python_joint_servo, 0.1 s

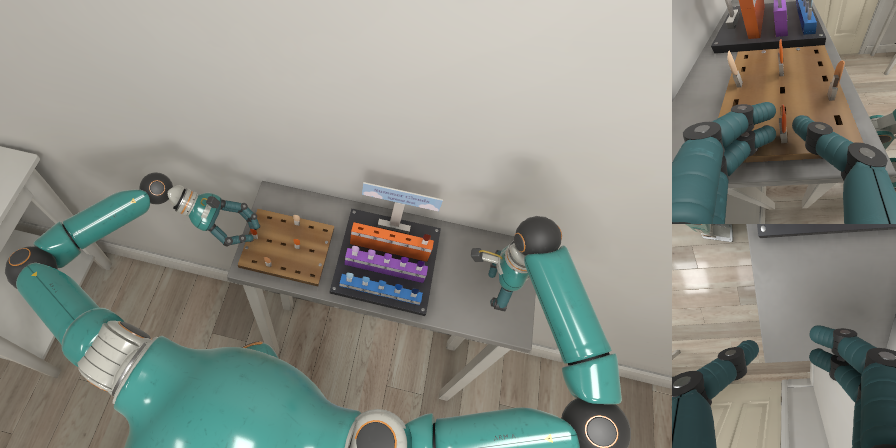R joints 110 95 -73 104 108 -97 29, 454 -371 180, 1 0 -100, 99 11 1, 44, tips 0 -31 145, 12 30 146, -12 31 147. L joints 36 76 -19 108 -50 56 -166, 447 195 52, 9 -87 -48, -99 -5 -11, 14, tips 0 16 145, 12 -15 147, -12 -14 146. Torso joints 426. Base. Camera -31 -174 1198, 44 14 -89, 34 -94 2
right.servo_j([1.922, 1.664, -1.275, 1.819, 1.881, -1.697, 0.515])
right.gripper.move(0.044)
right.move_thumb(0.000, -0.031, 0.145)
right.move_index(0.012, 0.030, 0.146)
right.move_middle(-0.012, 0.031, 0.147)
left.servo_j([0.626, 1.320, -0.337, 1.890, -0.877, 0.982, -2.896])
left.gripper.move(0.014)
left.move_thumb(0.000, 0.016, 0.145)
left.move_index(0.012, -0.015, 0.147)
left.move_middle(-0.012, -0.014, 0.146)
torso.move(0.426)
base.move(0.000, 0.000, 0.000)

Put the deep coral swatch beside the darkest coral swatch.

right.servo_j([1.921, 1.663, -1.275, 1.819, 1.881, -1.696, 0.515])
right.gripper.move(0.045)
left.servo_j([0.629, 1.317, -0.342, 1.890, -0.881, 0.980, -2.893])
left.gripper.move(0.012)
left.move_index(0.012, -0.013, 0.147)
left.move_middle(-0.012, -0.012, 0.146)
